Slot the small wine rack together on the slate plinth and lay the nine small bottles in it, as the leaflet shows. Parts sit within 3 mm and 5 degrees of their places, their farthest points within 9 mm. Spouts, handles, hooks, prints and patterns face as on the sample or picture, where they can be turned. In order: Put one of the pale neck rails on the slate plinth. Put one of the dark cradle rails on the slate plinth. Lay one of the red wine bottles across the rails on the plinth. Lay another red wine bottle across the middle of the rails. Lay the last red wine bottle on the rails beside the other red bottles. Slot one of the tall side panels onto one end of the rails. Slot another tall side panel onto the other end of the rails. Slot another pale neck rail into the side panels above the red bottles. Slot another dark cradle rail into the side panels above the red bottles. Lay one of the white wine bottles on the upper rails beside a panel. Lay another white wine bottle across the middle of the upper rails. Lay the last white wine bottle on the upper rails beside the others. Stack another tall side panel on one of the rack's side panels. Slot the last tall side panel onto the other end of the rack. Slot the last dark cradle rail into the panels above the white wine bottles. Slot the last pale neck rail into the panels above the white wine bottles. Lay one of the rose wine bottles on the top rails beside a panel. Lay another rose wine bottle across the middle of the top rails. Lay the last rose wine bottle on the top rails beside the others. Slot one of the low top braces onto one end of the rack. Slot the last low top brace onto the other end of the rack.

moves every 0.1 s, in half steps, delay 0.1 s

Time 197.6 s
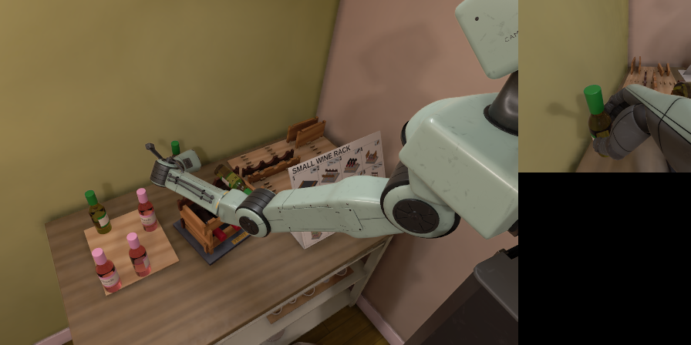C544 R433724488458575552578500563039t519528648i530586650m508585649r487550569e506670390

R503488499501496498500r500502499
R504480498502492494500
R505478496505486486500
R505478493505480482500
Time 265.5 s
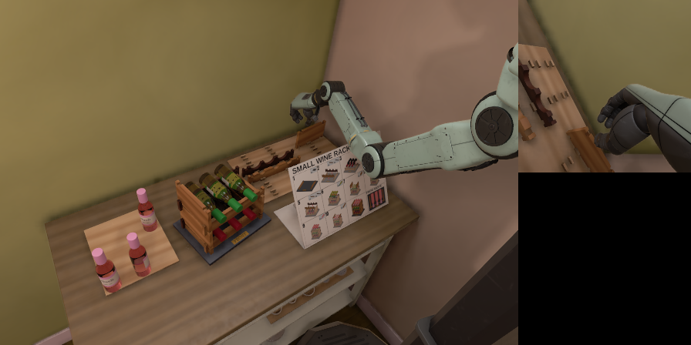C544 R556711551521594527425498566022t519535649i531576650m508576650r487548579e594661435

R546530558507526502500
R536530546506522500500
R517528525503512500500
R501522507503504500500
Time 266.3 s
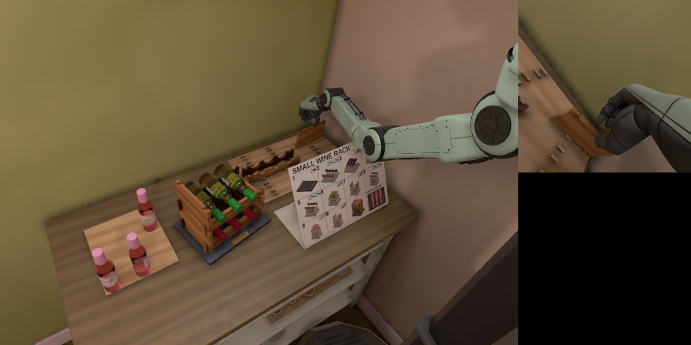C544 R566721563525593526439494579022t519535649i531576650m508576650r487548579e595653445

hold
R497514500
R497526500
R499532499
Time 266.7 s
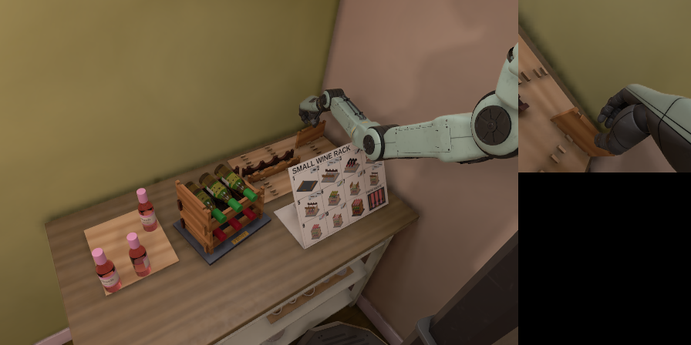C544 R565723563525593526438494579022t519535649i531576650m508576650r487548579e595653445

R500532500
R500532500
R500528500
R500520500
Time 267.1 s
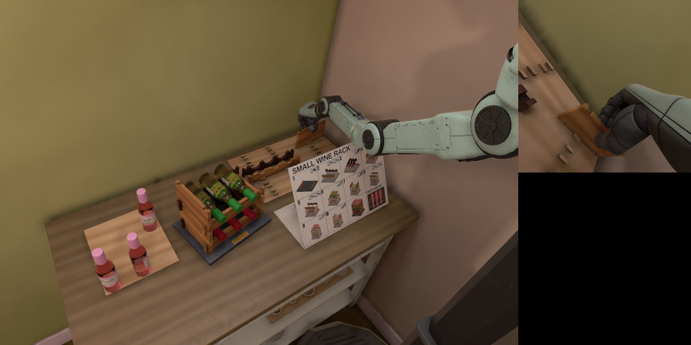C544 R565730563525593526438494579022t519535649i531576650m508576650r487548579e594650447

R500516500
R500508500
hold
hold
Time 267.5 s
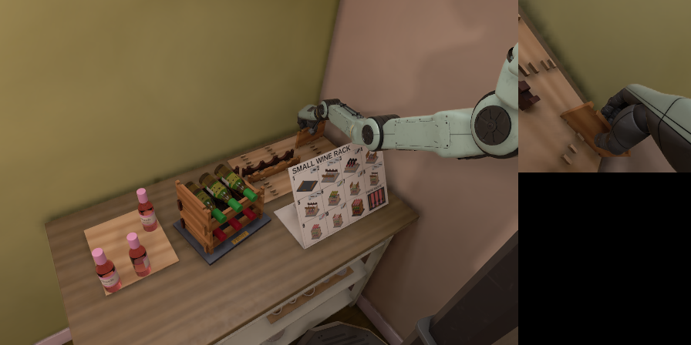C544 R565733563525593527438494579022t519535649i531576650m508576650r487548579e593648450

Rt500503500i500499500m500498500
Rt500506500i500495500m500495500
Rt500506500m500495500
Rt500506500i500495500m500494500
Rt500506500i500495500m500494500
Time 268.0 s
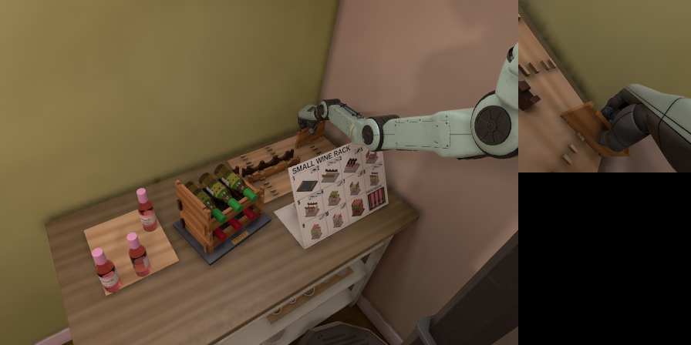C544 R565733563525593527438494579012t519541649i531572650m508572650r487548579e593648449

Rt500501500i500495500m500494500
Rt500503499i500499500m500498499
Rt501512496i499496498m500495497r500500499
Rt502523492i498493497m499492495r500500496
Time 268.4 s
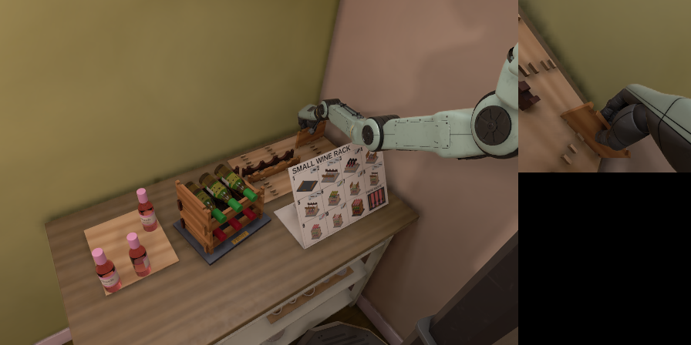C544 R565733563525593527438494579009t519541650i531569650m508569651r487548579e593648449

Rt503528489i498489495m499488493
R500498500m499488494r500500496
R500492500t503526490i498488496r500500497
R500482500m499487494r500500497
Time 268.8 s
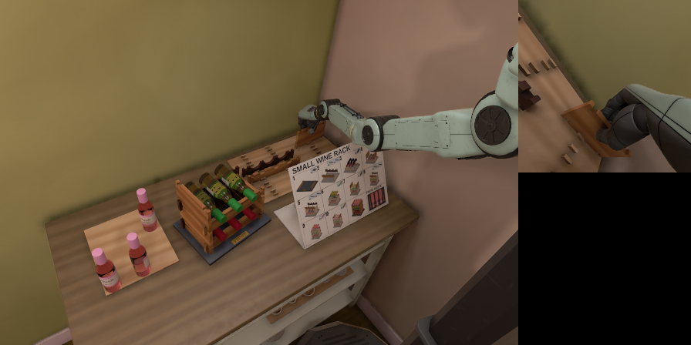C544 R565733563525593526438494579006t519544649i531569649m509569650r487548575e593648449

R500468500r500500497
R500460500r500501497
R500456500r500501497
R500458500
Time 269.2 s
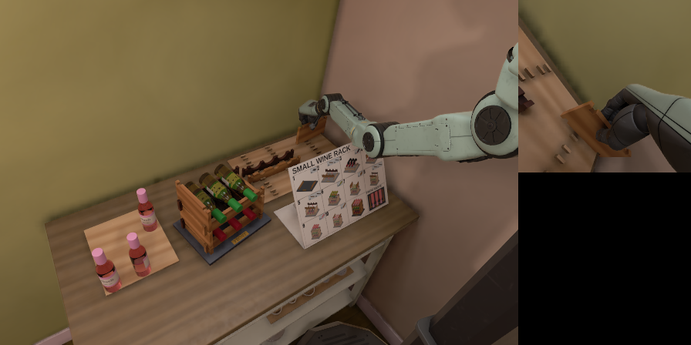C544 R565726563525593527438494579006t519544649i531569650m509569650r487549571e594652446

R500468500r499501498
R500478500
R500488500
R500496500r500502499
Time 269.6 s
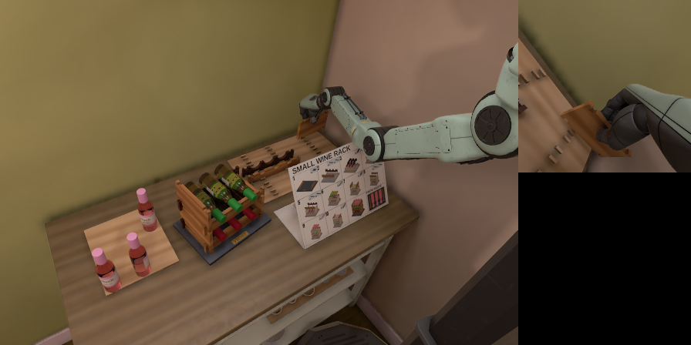C544 R565719563525593527438494579006t519544649i531569650m509569650r486550569e595653444

hold
hold
R497486494500494500500
R492474485500490500500
R483468469500482500500
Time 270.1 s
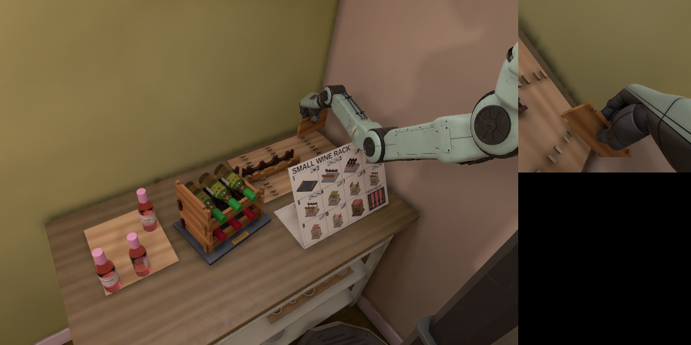C544 R565717562524593527436494577006t519544649i531569650m509569650r486552568e595654444

R471466453500472500500
R462464440500466500500
R456466430500464500500
R452470422497464500500
